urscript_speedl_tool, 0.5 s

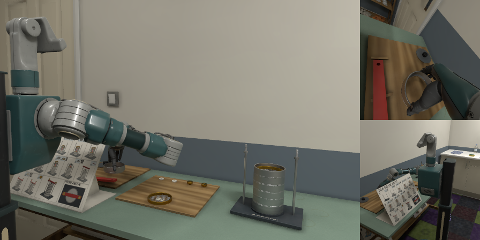R -330 351 1219, -1 100 1, -41 -1 91, 96, tips 16 -10 124, 21 105 124, 3 105 125, -13 101 121, -28 99 105. Base. Camera 416, 0 10 100, 100 -2 0

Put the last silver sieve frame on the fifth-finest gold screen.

speedl(in_tool([-0.089, -0.170, -0.097, 0.00, 0.00, 0.24]), a=5)
rq_move(29)
set_thumb([-0.004, -0.001, 0.000])
set_index([0.000, 0.000, 0.000])
set_middle([0.000, 0.000, 0.000])
set_ring([0.000, 0.000, 0.000])
set_little([0.000, 0.000, 0.000])
set_base([0.000, 0.000, 0.000])
